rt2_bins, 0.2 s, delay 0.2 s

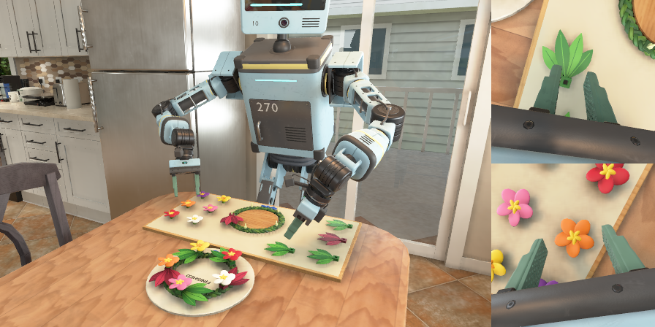R 484 -207 800, 37 30 -88, 62 -78 0, 66. L 606 234 807, 4 -49 -87, -100 -8 1, 28. Base. Camera 1418 502 1264, -85 -43 -29, -45 90 -1

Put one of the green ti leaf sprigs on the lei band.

0 128 128 128 128 128 128 102 128 129 127 129 128 127 190 128 128 128
